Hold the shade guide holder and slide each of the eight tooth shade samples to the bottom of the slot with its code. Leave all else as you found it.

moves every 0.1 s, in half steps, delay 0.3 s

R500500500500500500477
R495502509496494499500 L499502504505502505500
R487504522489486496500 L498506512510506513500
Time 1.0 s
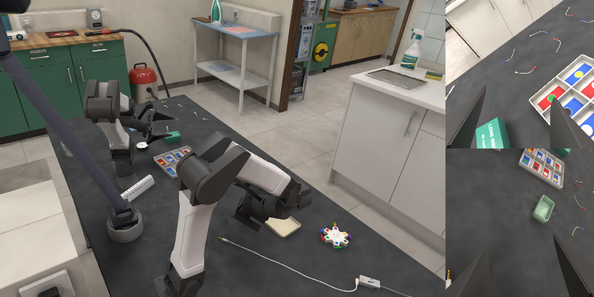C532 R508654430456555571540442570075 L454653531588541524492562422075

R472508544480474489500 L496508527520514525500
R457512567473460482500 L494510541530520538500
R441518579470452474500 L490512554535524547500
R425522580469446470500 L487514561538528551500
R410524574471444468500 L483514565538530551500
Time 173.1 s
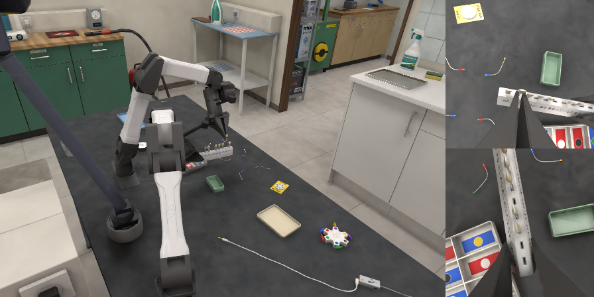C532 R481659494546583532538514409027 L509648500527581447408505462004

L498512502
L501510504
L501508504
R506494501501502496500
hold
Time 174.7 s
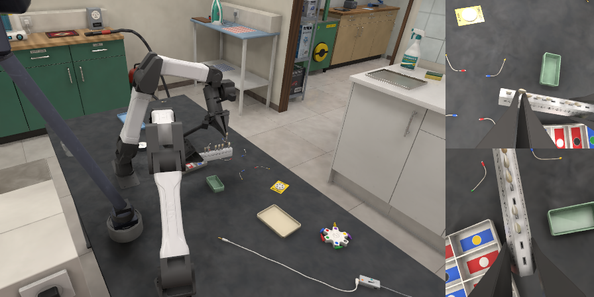C532 R481660493546583531538514409027 L509646501527581447408506461004

hold
L501504496500500502500
L501506492
L501514496
L500520498
L498518502
L498516502
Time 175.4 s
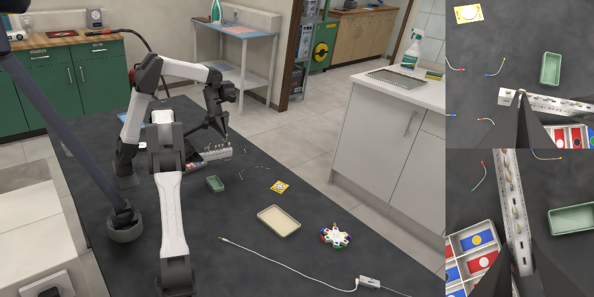C532 R480660493546583531538514409027 L509647500526581447408504461004

L498512502
L499512504
hold
hold
hold
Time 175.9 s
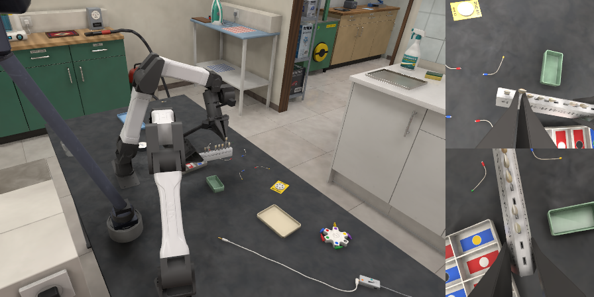C532 R480660493546583531538514409027 L508651500526581447408504461004

L500508502
L501514504
L501518504
L500518502
hold
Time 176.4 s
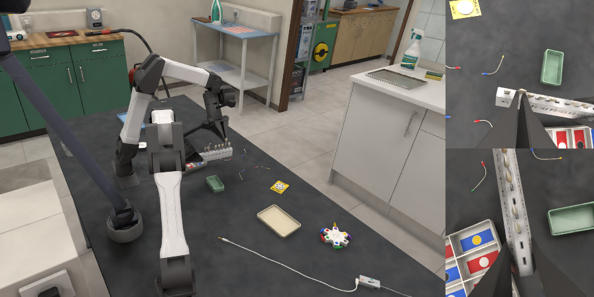C532 R480660493546583531538514409027 L508652500526581447408504461004

L500508502
hold
hold
L500508502
L500512502
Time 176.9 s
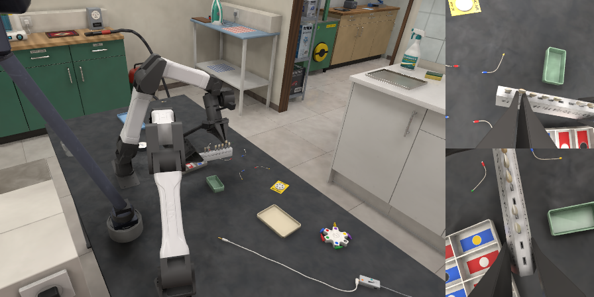C532 R481660493546583531538514409027 L508654501526581447408504461004

L500516502
L500518500
L500516502
L498514502
hold
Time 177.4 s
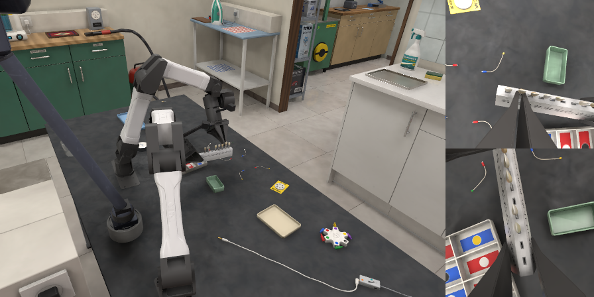C532 R481660493546583531538514409027 L508656500526581447408504461004

hold
hold
L502502498500500500506
L503500495498500502500
L502500500
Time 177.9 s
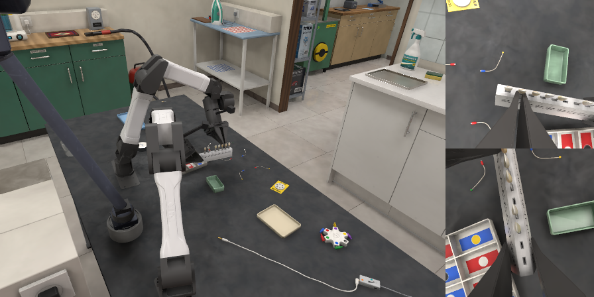C532 R480660493545584531538513409027 L508657500526580447408504461004

L501496506500500500500
L496490513
L491482524502500500516
L488478542506500497500
L489482560509500495500
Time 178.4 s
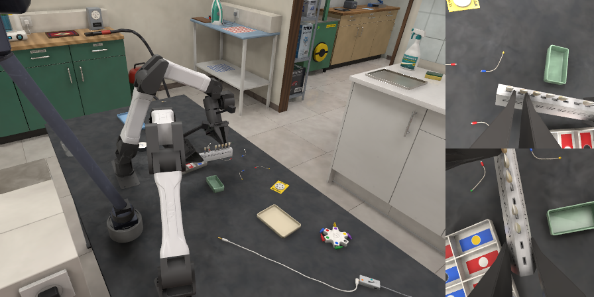C532 R481660493546583531538513408027 L508656501526580447408504461010

L501494593518500487500
L514508623530498482500
L517518641536498481500
L509522648538496482500
L500526654538496484500
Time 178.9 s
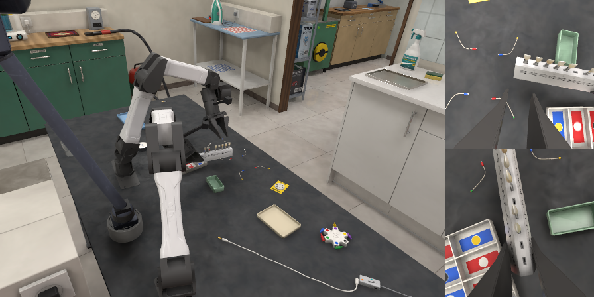C532 R481660493546583531538513408027 L508654518533584456409515461026

L493528657541496488500
L484526656541496490500
L476522653539496492500
L469520646538494495500
L460518643538494496500
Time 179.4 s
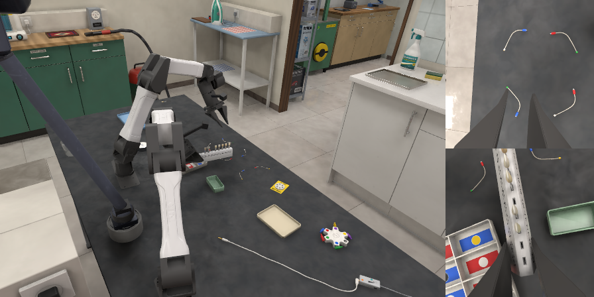C532 R481660493546583531538513408027 L507659554544588485413537467026

L452516642540494500500
L449514639539494502500
L443512638537492505500
L436510633535492505500
L431508633535492507500
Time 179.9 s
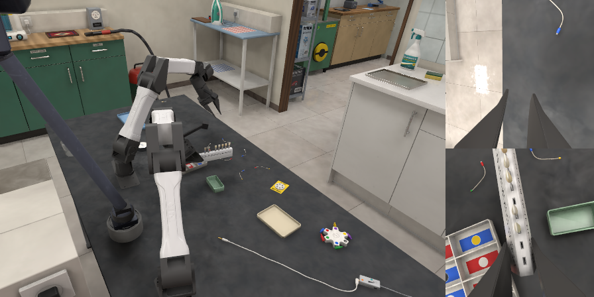C532 R481660493546583531538513408027 L498663587546588514416548476026

L426508628536492509500
L415508624534490511500
L406506619534488513500
L398506618533488515500
L391504613531488516500
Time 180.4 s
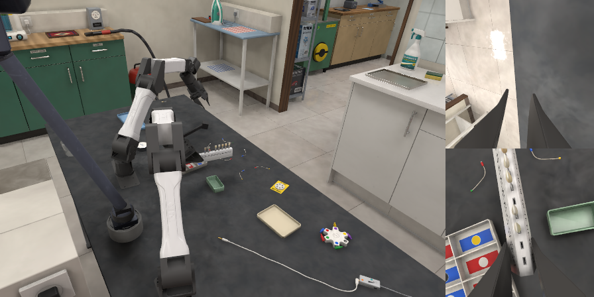C532 R481660493546583531538513408027 L482664616539582541414549484026

L388504603529488516500
L383502598529488518500
L380500594527486520500
L378498591527486520500
L371498586526484523500
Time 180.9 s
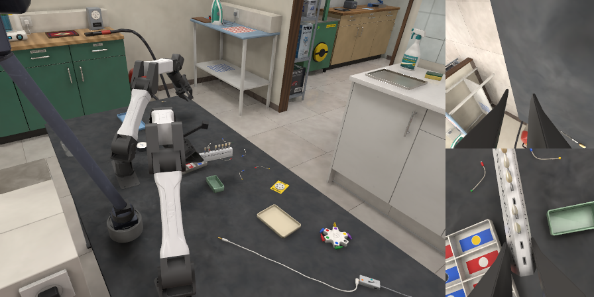C532 R481660493546583531538513408027 L457665641525573563410542487026

L373498573523484521500
L385502557519486519500
L407508542514488516500
L439520527
L466526517503496506500
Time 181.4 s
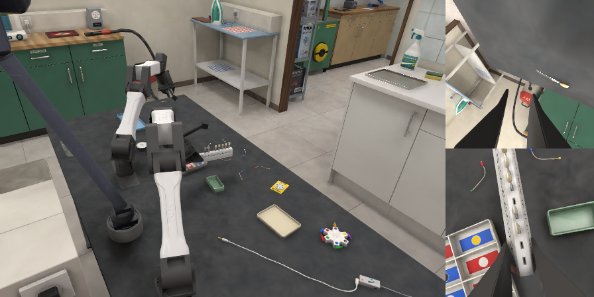C532 R481660493546583531538513408027 L428665659505562578406530483026

L485520510
hold
hold
hold
L500524512502500502500
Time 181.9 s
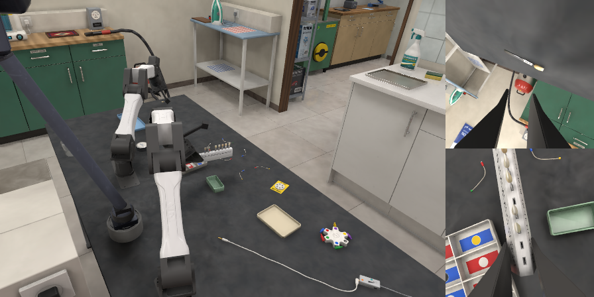C532 R481660493546583531538513408027 L420668663500560580406526480026

L503544520
L502550516
L501538508
L499526504
L500518502500502500500
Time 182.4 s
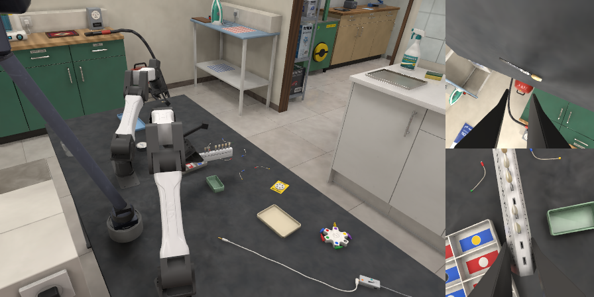C532 R481660493546583531538513408027 L421674665500560580406526480026

L507512495498506500500
L516510486498512502500
L522512472496518503500
L530514459492522501500
L537516452486524502500
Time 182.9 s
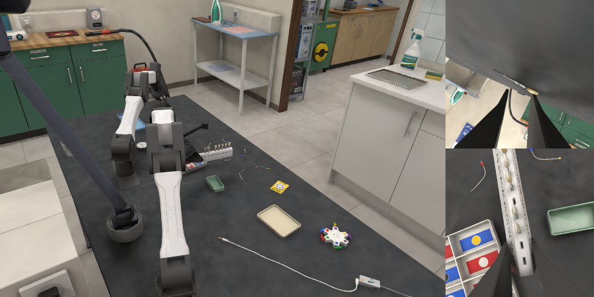C532 R481660493546583531538513408027 L421676665501558581405526483026

L542516453484526502500
L543512461486526504500
L545510465486524502500
L546512469486524502500
L541514474486520504500
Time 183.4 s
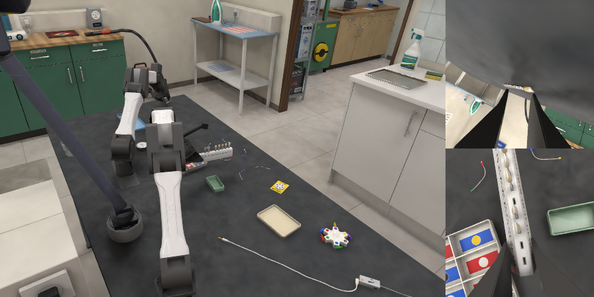C532 R481660493546583531538513408027 L428676659512560579402522498026

L519508477488514514500
L495500479487506524500
L483494478488502532500
L481488479489500534500
L484490484490500530500
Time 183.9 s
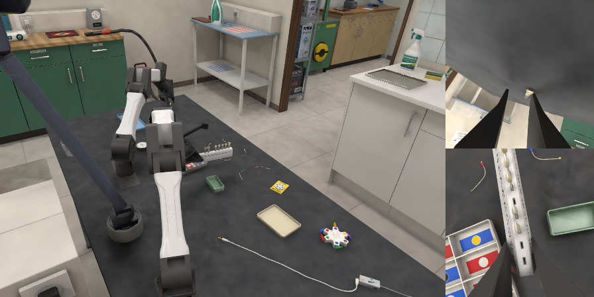C532 R481660493546583531538513408027 L433677655515567572401513508026

L486492488491500524500
L493498491494500515500
L495500495
hold
hold
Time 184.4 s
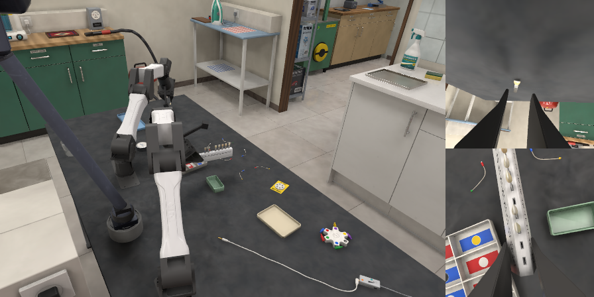C532 R481660493546583531538513408027 L430674652501573568401494508026

L498498500501492494500
L498494502502484484500
L505488505504472469500
L507482509506462461500
L510480513508456454500
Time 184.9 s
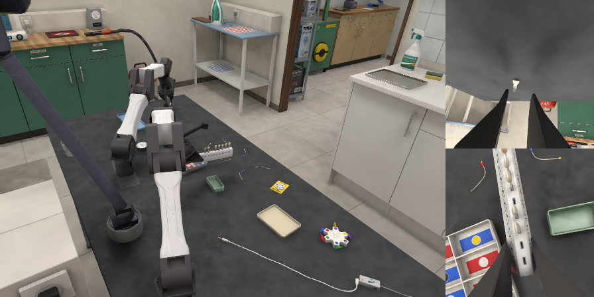C532 R481660493546583531538513408027 L430674652500573568400497503026

L512478514507454452500
L512480516507456450500
L511482517507456450500
L507484519509456448500
L505486520509458448500
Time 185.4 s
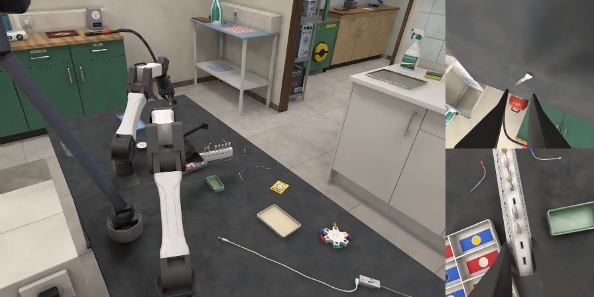C532 R481660493546583531538513408027 L432670654502570571409531472026

L503490518507458449500
L503492518507458449500
L500496516507458449500
L498498516507460450500
L496498513506466455500
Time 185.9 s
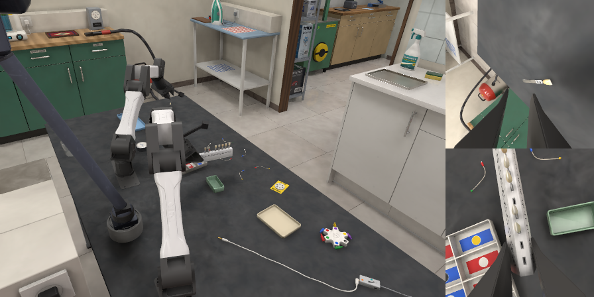C532 R481660493546583531538513408027 L433669658504566575444564447026

L494496511505472463500
L495496507504480473500
L497496507503486481500
hold
hold
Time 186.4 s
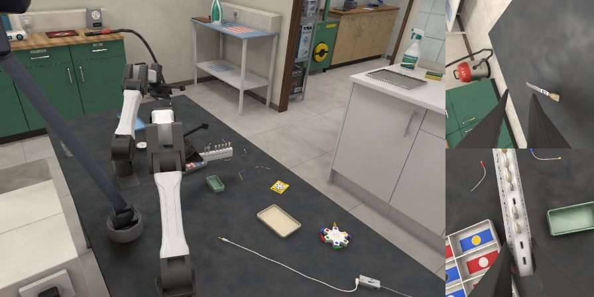C532 R481660493546583531538513408027 L432670660504562578482577439026

hold
L506492499501506506492
L512492496501514518500
L509488493501524532500
L509488491498530545500
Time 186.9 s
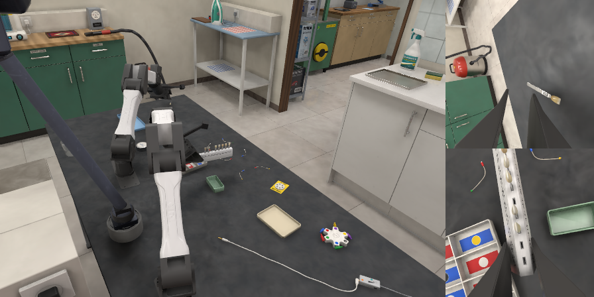C532 R481660493546583531538513408027 L432670660504562578485578439026

L506490487497534551500
L502490486497536551500
L498496484495538551500
L498500484495538551500
L498502484496538553500
